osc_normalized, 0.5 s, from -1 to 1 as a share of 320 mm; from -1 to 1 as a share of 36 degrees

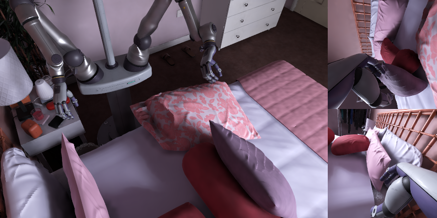R 364 -282 329, 21 22 -95, 90 -43 10, 75, tips 17 6 137, 27 97 138, 5 98 138, -16 97 134. L 518 440 436, 72 30 -63, -46 88 -9, 56, tips 17 -15 137, 26 -88 137, 5 -88 138, -15 -88 133. Camera 1262 -139 1264, -60 24 -77, 37 93 -1

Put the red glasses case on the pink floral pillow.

[-0.125, -0.165, -0.083, 0.207, 0.172, -0.769, -0.43, 0.000, 0.000, 0.000, 0.000, 0.000, 0.000, 0.000, 0.000, 0.000, 0.000, 0.000, 0.000, -0.069, 0.175, 0.045, -0.077, -0.037, 0.278, -0.07, 0.000, 0.000, 0.000, 0.000, 0.000, 0.000, 0.000, 0.000, 0.000, 0.000, 0.000, 0.000]
